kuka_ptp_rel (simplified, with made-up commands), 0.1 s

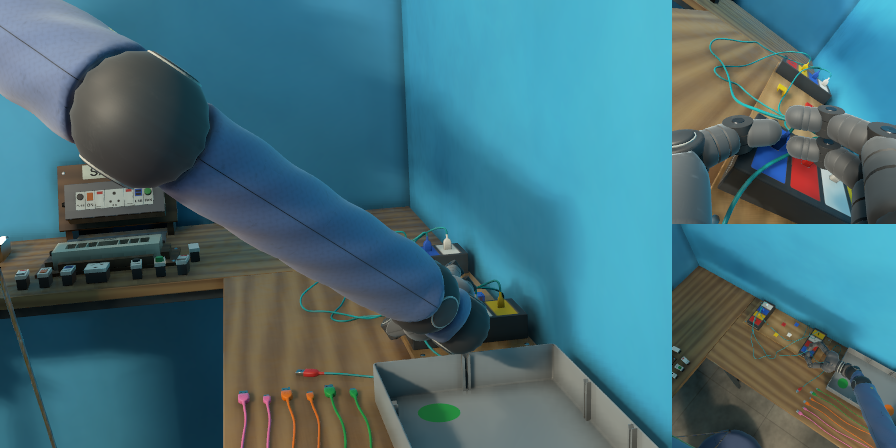R joints 54 53 -93 79 -3 50 109, 778 -217 77, 15 97 -20, 86 -3 50, 3, tips 0 -14 157, 15 10 158, -15 14 160. Torso joints 862. Base. Camera 340 -1481 537, 23 94 -24, 97 -25 -6

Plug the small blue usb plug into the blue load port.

GRIP(18.6)
SET_middle({middle_x 0.0, middle_y 1.3, middle_z 0.1})
